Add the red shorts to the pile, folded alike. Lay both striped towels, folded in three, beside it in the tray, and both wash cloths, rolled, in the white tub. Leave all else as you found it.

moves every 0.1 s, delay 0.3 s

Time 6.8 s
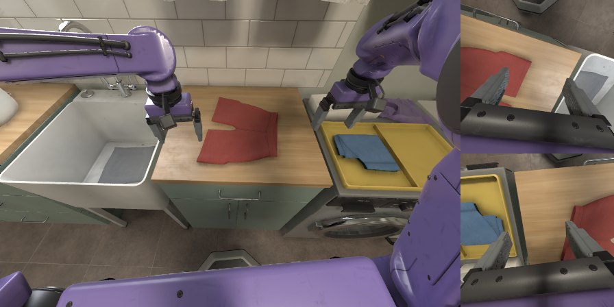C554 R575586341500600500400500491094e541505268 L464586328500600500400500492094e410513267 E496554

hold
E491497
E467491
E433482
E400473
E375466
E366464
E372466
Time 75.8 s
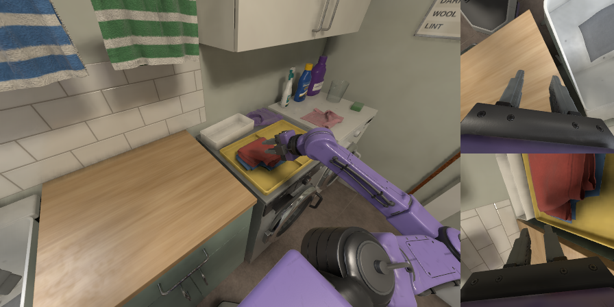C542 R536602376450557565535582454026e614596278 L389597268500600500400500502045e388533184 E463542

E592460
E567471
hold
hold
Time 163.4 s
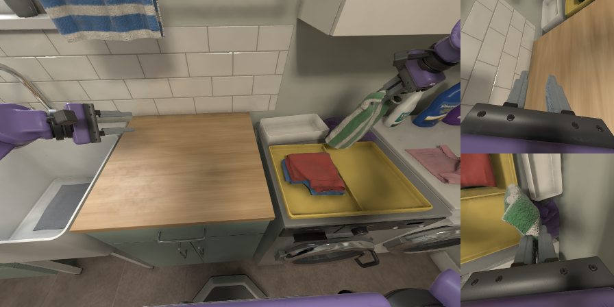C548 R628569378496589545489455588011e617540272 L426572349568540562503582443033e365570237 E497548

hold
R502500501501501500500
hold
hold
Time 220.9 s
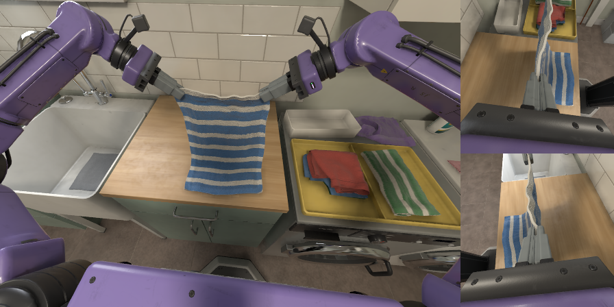C552 R520564350422561514509489599003e612546276 L466566355575566500491511401003e383557288 E506552

R503533523502500500500 L503534523502500500500
R502532523504500500500 L502532523504500500500
R502531522505500500500 L502531522505500500500
R502531522505500499500 L502531521505499500500
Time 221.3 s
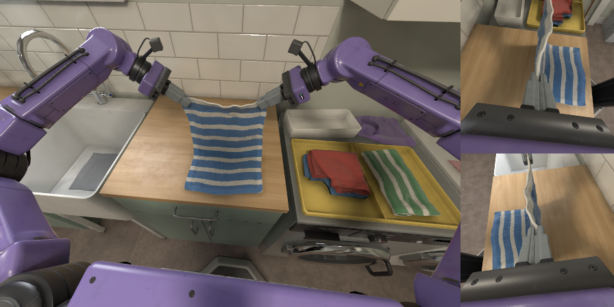C552 R521577359422561514509489599003e609552281 L467579364575566500491510401003e386561292 E506552

R502531521505500499500 L502531520505499500500
R503530520505501499500 L502530519506500500500
R502526516505501500500 L501525517505500499500
R502520512504500500500 L501520513504500499500
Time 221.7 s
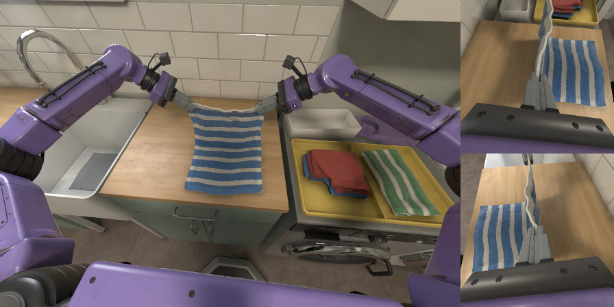C552 R521587366422561517508483598003e607556285 L468589371575566504491516402003e388564295 E506552

R501512507 L500512507
L500506503
Le500503500
hold
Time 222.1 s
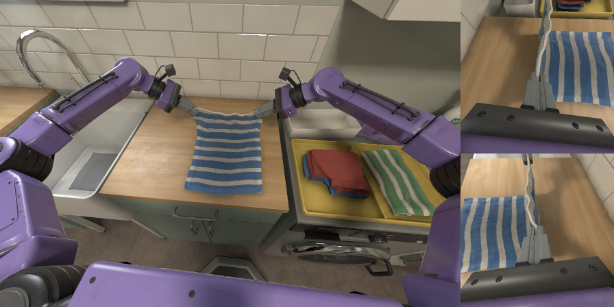C552 R522594370422560519509480598003e606560286 L468596375576565507491520403003e389566296 E506552

hold
hold
hold
hold
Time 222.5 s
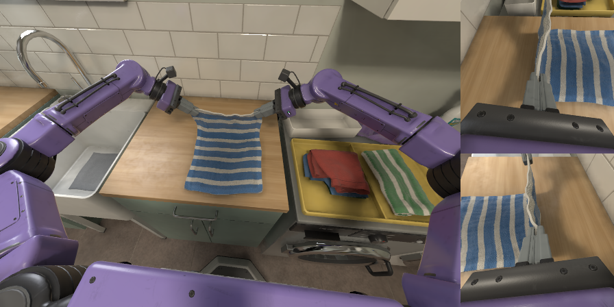C552 R522594370423560520509479597003e606560287 L468596375575565507491521403003e389567296 E506552

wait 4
R500506497503500500500 L500505496503500500500
R500512494506500499500 L499510491506500500500
R499522490510500499500e515512489 L499518484510500499500
R499526486512500499500e518514486 L498523480512500499500
R499530484514500499500e520515483 L498526478514500499500
R499529482514500499500e517513485 L498526477514500499500
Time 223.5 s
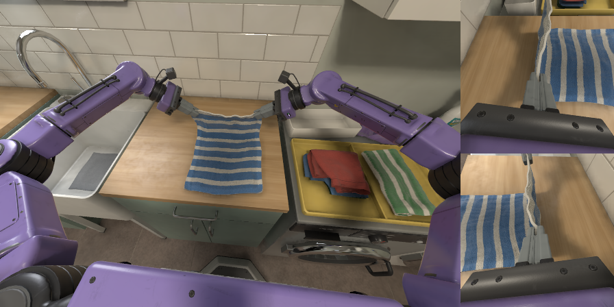C552 R522596369423560522508476597003e608561285 L468598374575565509491524403003e386568293 E506552

R498528481512500499500e516510484 L498525477512500499500
R498526480510500499500e513510487 L498524477510500499500
R498524479509500499500e512508487 L497523477508500499500e485509476
R498523479508500499500e511508488 L498522477508500499500
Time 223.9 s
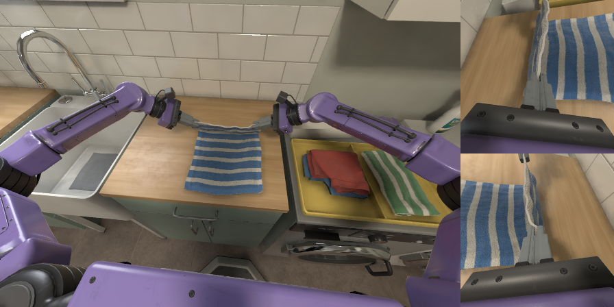C552 R521607363424556532508460591003e614566280 L467607366576562520492540409003e379572285 E506552

R498523478508500499500 L498522478508500499500
R498520479507500499500 L498521479507500499500
R499517481506500499500 L498518482506501499500
R499513484505500500500 L499513486505501499500
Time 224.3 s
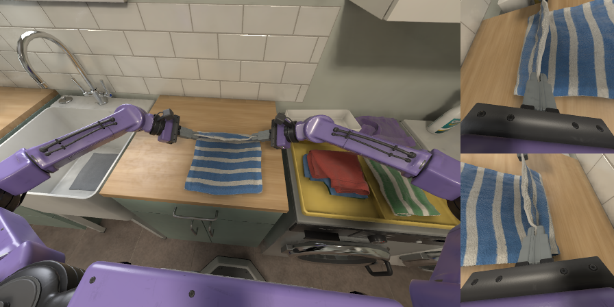C552 R521615357424554536508452587003e618569276 L467615359577559525492548412003e374575277 E506552

R499507490 L499507491
L499503496502500500500
L500501498
hold
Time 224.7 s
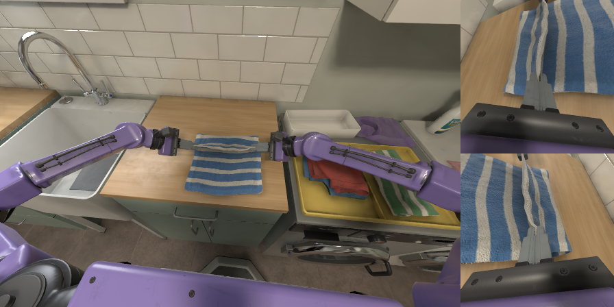C552 R520621351424552540508446584003e620570273 L466621353578556529492554416003e372576273 E506552

hold
L500500500
hold
R500500499500500500510 L500500499500500500510
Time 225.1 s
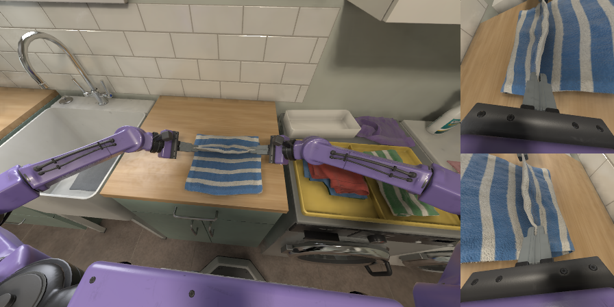C552 R520621351424551541508446584003e620570273 L466621353577556529492555417003e372576272 E506552

R500500498 L500500498
R500500495500500500512 L499500496500500500514
R502500493 L497500494
R508499490 L490500492
R518499488 L480499490
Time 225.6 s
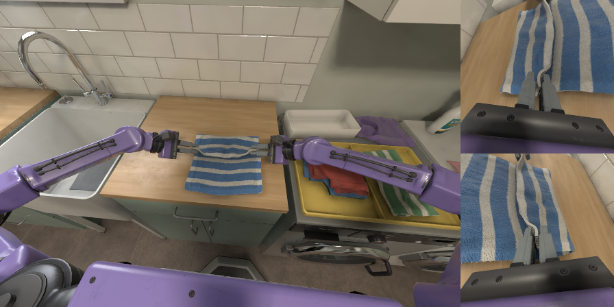C552 R520621350424551540508446584024e620570272 L466621352577556529492555417024e372576272 E506552

R525498485 L472498489
R529498483 L468497489
R526497482499500498500 L472497487499500502500
R518497482497501495500e510495478 L480496486497499505500
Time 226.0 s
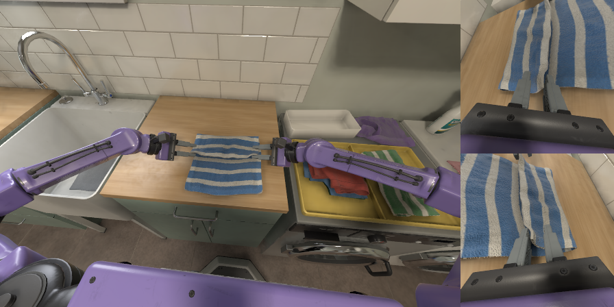C552 R525621346424551541508446584025e624570267 L461621349577556530492555417025e370574266 E506552

R509493480494501491503e505486487 L489493484495498509503
R503488479491502486500e501479495 L494489482492496513500
R501487482491503486500e498477500 L496487484493496514500
R500491488 L498491489
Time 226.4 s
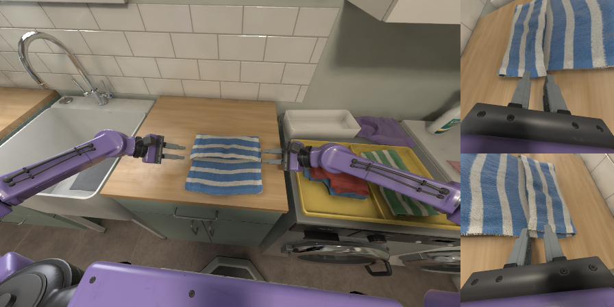C552 R531619341426554540507447584026e627568259 L453619346576559529491553416025e367573259 E506552

L499496495
R500499499
hold
hold
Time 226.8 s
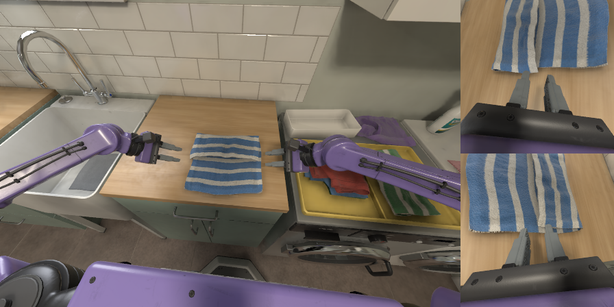C552 R532615336436567537502453588028e627562259 L452616341566570528488546412028e367571258 E506552

hold
hold
R499493492495501494500 L500493492496498506500
R497487484491502488503 L500486483493497512503
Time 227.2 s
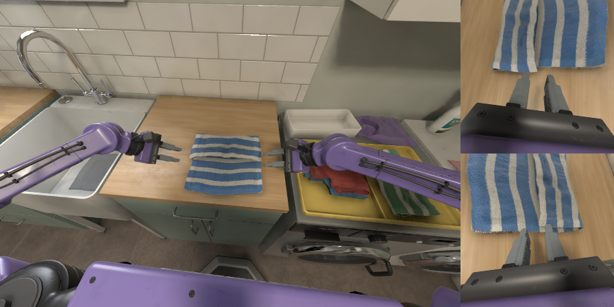C552 R532615336436567537502454589028e627562259 L452616341566570527488545412028e367571258 E506552

R496483478489503483500 L499483477491495517500
R495486476488504482500 L498486475491495518500
R495492478488504481500 L499492476490495519500
R494498480488504481500 L502497478490495519500
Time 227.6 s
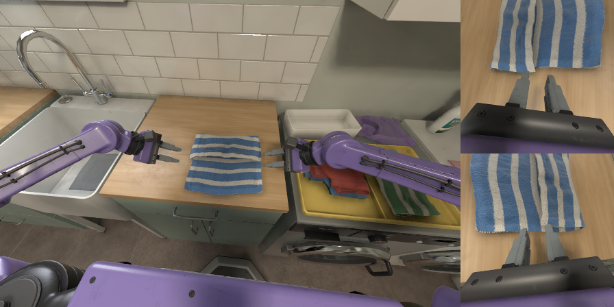C552 R531613333441574533500459591031e625557260 L452613337560576525486540409031e367571258 E506552

R493502481488504481500 L507501479490495519500
R492504482488504482500 L511503480490495518500
R492503485490503485500 L515503482492497514500e513490531
R493503489492502489500e475475514 L513503487494497510500e511477524
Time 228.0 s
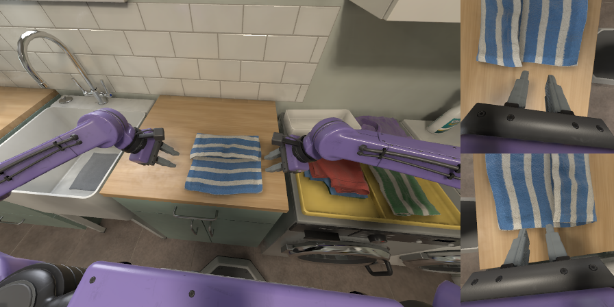C552 R529611325463590523497473596031e619546267 L453611329538591518485525404031e369570264 E506552

R495502492494501492500e478477509 L510502490496498508500e510465515
R495502493495501494500e479477506 L510502491496499507500e512455511
R496502493496501494500e478477504 L507502492496499507500e515448508
R494503492495502492500e471473505 L507503492496497508500e523438508
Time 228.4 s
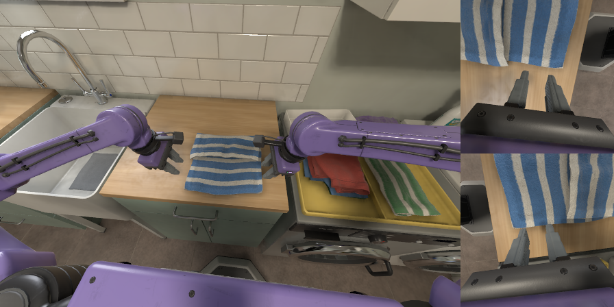C552 R527612320477596515497484599031e610537272 L457612324524596511485515402031e373564273 E506552

R491506489492503489500e456466508 L511505489494495512500e539424512
R488508488491503486500e445464510 L515507487493494515500e555418516
R488509488491503487500e445469509 L516508487493495514500e560429516
R490508491493502489500e455479507 L514507490495496511500e552450511
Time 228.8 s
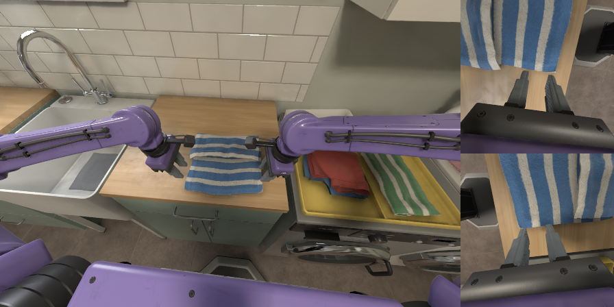C552 R525613318486599509497490600031e601528274 L461613321515599507486509401031e380544277 E506552

Le532473506
L504502497499499503500
hold
hold
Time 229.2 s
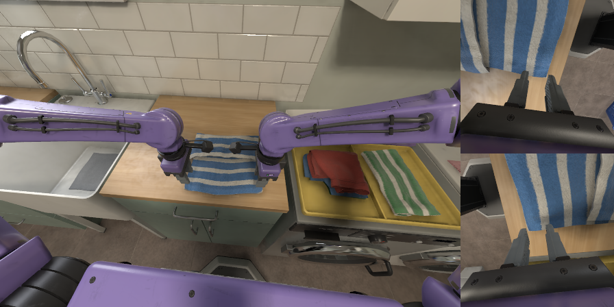C552 R521615315499600501499499600031e585520277 L465615317501600501491501400031e397525281 E506552

hold
R500505500 L500504499
R500510500e493498501 L500509499e505498502
R500517500e486497502 L499517499e510495503
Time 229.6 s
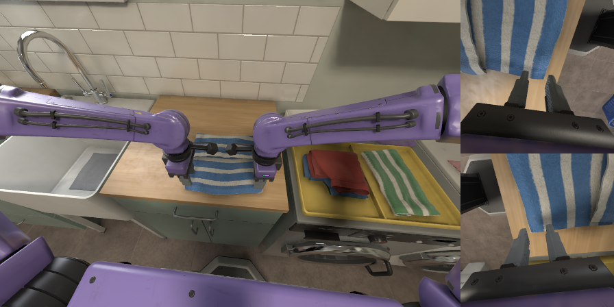C552 R521616315500600500500500600031e584520277 L465615317500600500491500400031e398524282 E506552

R500521500e481495502 L499521500e515492504
R500524500e479495503 L499524500e518492506
R500524500e478496504 L499524500e520492506
R500521500e480497504 L499522500e518493506
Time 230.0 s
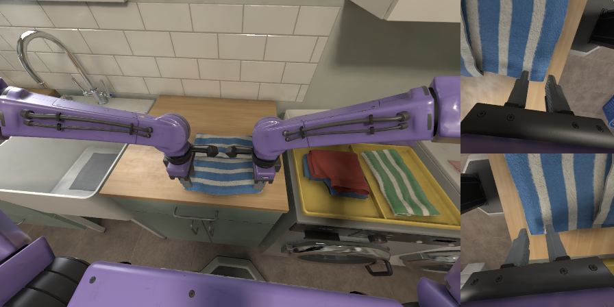C552 R521620315500600500499500600031e581519277 L465620317500600500491500400031e401523283 E506552

R500517500e484498503 L499517500e515495505
R500510500 L499510500e509497503
R500505500 Le504498501
hold
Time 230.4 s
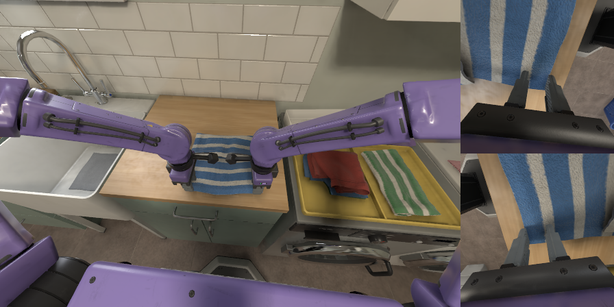C552 R521628314500600500499500600031e574518279 L465628317500600500491500400031e407520285 E506552

hold
L500502500499500500500
hold
hold
hold
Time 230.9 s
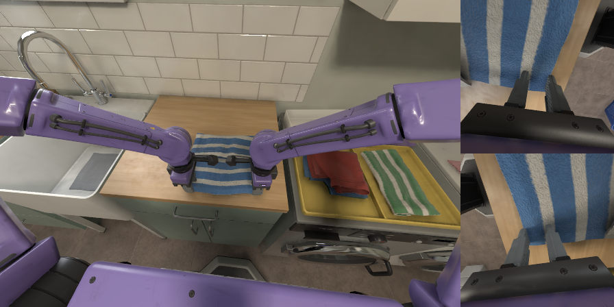C552 R521628315500600501499499600031e573518279 L465628317500600501491501400031e408520285 E506552

R500502500500500500495 L500502500500500500495
hold
hold
hold
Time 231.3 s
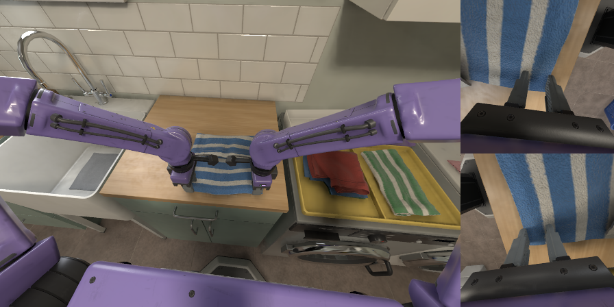C552 R521628315500600501499499600026e573518279 L465628317500600500491500400026e408520285 E506552

R500502500499500500494 L499501500499500500495
hold
hold
L500502500
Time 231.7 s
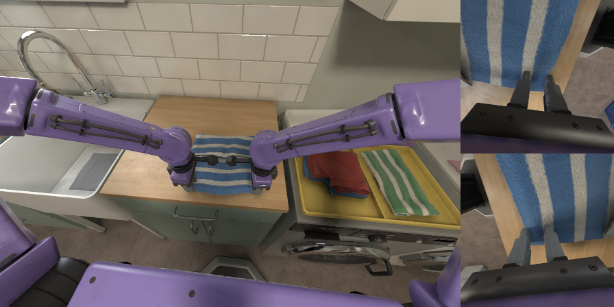C552 R521628315500600501499499600021e573518279 L465628317500600500491500400022e408520285 E506552

hold
R500502500500500500495 L500502500500500500494
hold
hold
hold
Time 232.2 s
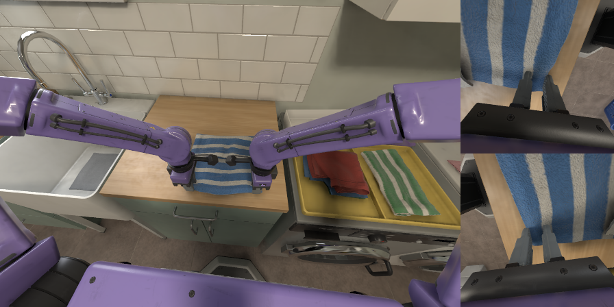C552 R521628315500600500499500600017e573518279 L465628317500600500491500400017e408520285 E506552

R500502500499500500493 L499502499499500500494
hold
R500502500500500500494
L500502500
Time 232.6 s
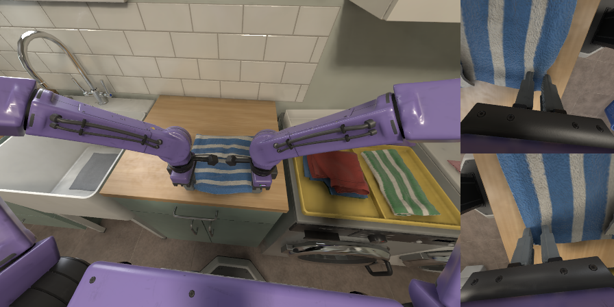C552 R521628315500600501499499600012e573518279 L465628317500600500491500400012e408520285 E506552

L500502500500500500494
L500502500500500500494
hold
hold
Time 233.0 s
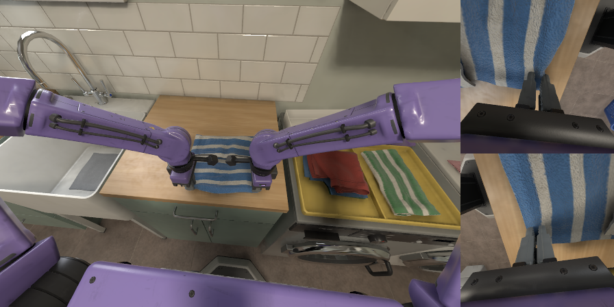C552 R521628315500600501500499600008e573518279 L465628317500600500491500400005e408520285 E506552

hold
L499502500500500500490
hold
hold
hold
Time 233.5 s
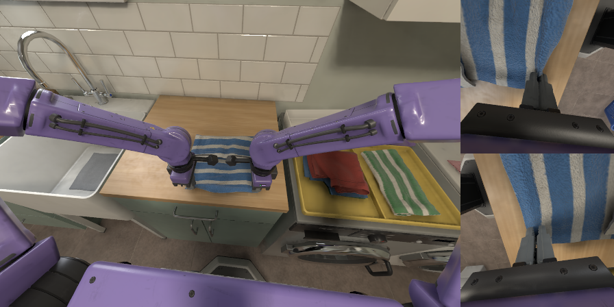C552 R521628315500600501500499600008e573518279 L465628317501600501491501400004e408520285 E506552

hold
R501501500 L499500501
R501499501e496497497 L499498501e506495498
R501496502e495495495 L500495502e508492496
R501493503e494494494 L500493503e508491494
R501492502e495494494 L500492502
R501494502e495495494 L500493502
